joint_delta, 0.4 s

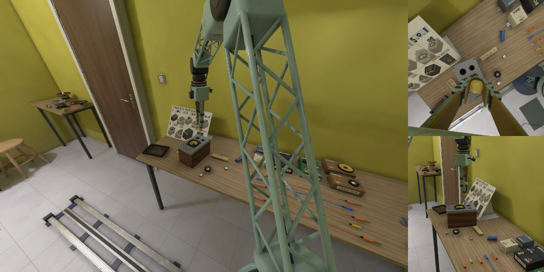R joints 9 31 88 0 61 84, 824 -130 308, 0 0 -100, -100 5 0, 30. Torso joints 31. Base. Head -24 32. Camera 62 174 722, 77 -34 -54, -40 -92 0

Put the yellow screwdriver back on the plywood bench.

R509464531476494461492 B500500500
